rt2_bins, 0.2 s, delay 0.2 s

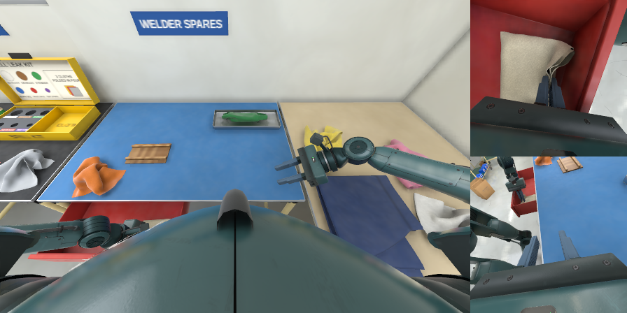R 370 -144 910, 1 82 -57, 100 -1 1, 41. L 207 308 696, 0 -26 -96, -100 0 0, 4. Base. Head 0 52. Camera 105 0 1337, 62 0 -78, 0 -100 0

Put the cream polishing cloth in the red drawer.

0 128 128 128 128 128 128 160 133 128 127 128 128 128 246 128 128 128 128 128
